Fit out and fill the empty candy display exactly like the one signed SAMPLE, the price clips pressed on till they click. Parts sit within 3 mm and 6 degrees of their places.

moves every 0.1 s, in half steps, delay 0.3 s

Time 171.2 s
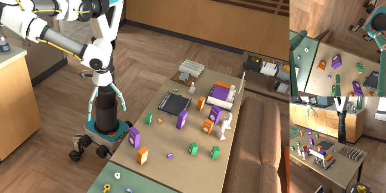C539 R462688459500600500555500584175t500404700i583548700m417548700e382579458

R501498504
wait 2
R502496503e496498505
Re497500507
Re497500509
Re495502511
Re493504512
R499496503e493506514
Re492510517
Re491512518
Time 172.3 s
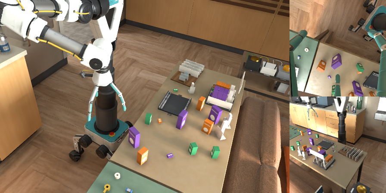C539 R463688459500600500555500584175t500404700i583548700m417548700e382579459

Re490516521
Re490518521
Re488522522
Re488524522
Re487526523
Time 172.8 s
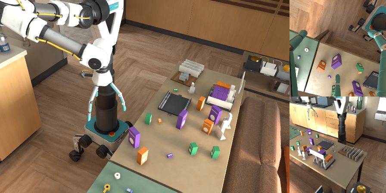C539 R462688459500600500555500584175t500404700i583548700m417548700e380582462

Re488526525
Re488530525
Re488532525
Re488534525
Re488536525
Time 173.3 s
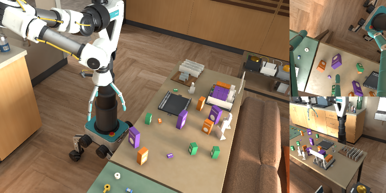C539 R462688459500600500555500584175t500404700i583548700m417548700e379586466

Re488538525
Re489540524
Re489540524
Re489540524
Re492542524
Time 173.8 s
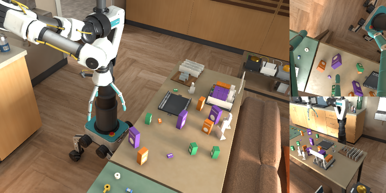C539 R462688459500600500555500584175t500404700i583548700m417548700e377592471

Re492544524
Re492546524
Re494548523
Re495548522
Re496544519
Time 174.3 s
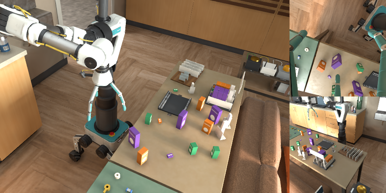C539 R462688459500600500555500584175t500404700i583548700m417548700e376599476

Re496540515
Re496534512
R499500503e498532508
Re500528507
hold
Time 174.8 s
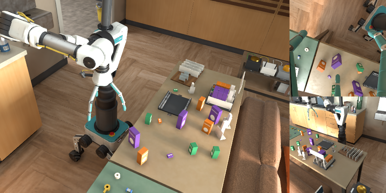C539 R462688459500600500555500584175t500404700i583548700m417548700e376607480

Re499518503
hold
hold
hold
hold
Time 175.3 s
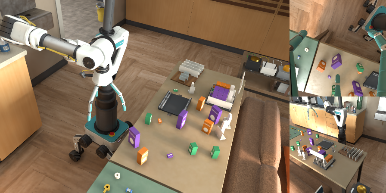C539 R462688459500600500555500584175t500404700i583548700m417548700e376610481

R511500491t500502500i498499500m502499500
R526500473500502500500t500508500i493496500m507496500
R552500444500506500500t500512500i490494500m510494500
R569498423500508500500t500511500i490495500m510495500
R569498423500508500500t500511500i491495500m509495500
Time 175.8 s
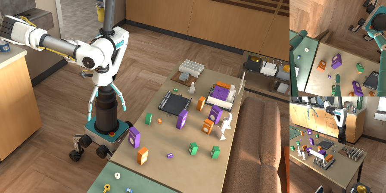C539 R463688459500600500555500584175t500405700i582547700m418547700e377610480

R557500438497508499500t500511500i491495500m509495500
R535498462t500511500i491494500m509494500
R518498483t500511500i491494500m509494500
R507498496499500498500t500511500i491494500m509494500
Rt500511500i490495500m510495500
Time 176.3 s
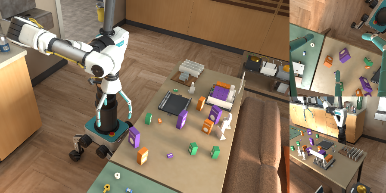C539 R474689446499600501559500581137t500425700i565538700m435538700e390606472

Rt500511500i490495500m510495500
Rt500511500i490495500m510495500
Rt500511500i490494500m510494500
Rt500512500i490494500m510494500
R501496504t500512500i490494500m510494500
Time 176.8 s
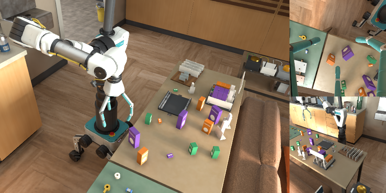C539 R476689444500600500559500581102t500444700i550529700m450529700e391607471

R499494506t500512500i490494500m510494500
Rt500512500i490494500m510494500
Rt500513500i489494500m511494500
Rt500513500i489494500m511494500
Rt500513500i489494500m511494500
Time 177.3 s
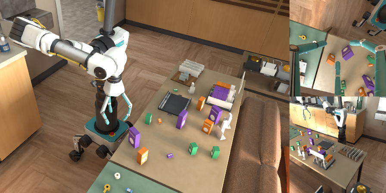C539 R476688444500600500559500581068t500461700i536521700m464521700e391606471

Rt500506500i489493500m511493500
Rt500505500i495497500m505497500
Rt500502499
Rt500513496i486492495m514492495 B500501500
Rt500505499i493496498m507496498 B500505501
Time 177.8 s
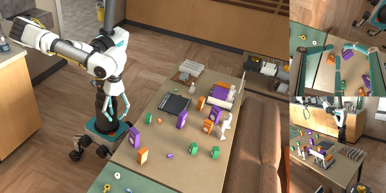C539 R476688444500600500559500581029t500481700i519511700m481511700e391606471

Rt500511496i484491494m516491494 B500512501
Rt500493503i507504503m493504503 B500519502
Rt500493502 B500525502
B501531503
B501536504
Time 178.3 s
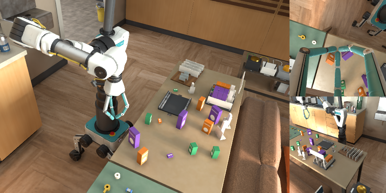C539 R477689446500600500559500581000t500492696i505503696m495503696e393606475

B501542504
B500547505
B500552505
B500556506
B501560506
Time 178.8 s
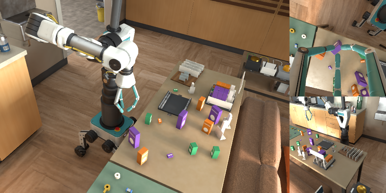C539 R490688462500600500558500582020t500484699i514508700m486508700e406606490

B501564506
B501568507
B500571507
B500573507
B500575508
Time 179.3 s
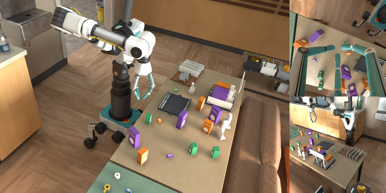C539 R509688488500600500556500583020t500484699i514508700m486508700e426606516

R499498503 B501576508
B501577508
B501577508
B500577508
B501576507
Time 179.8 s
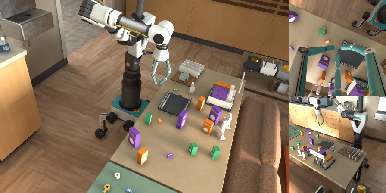C539 R533688522500600500554500584020t500484699i514508700m486508700e449606547

B501575507
B501574508
B500572508
B500568507
B500565506
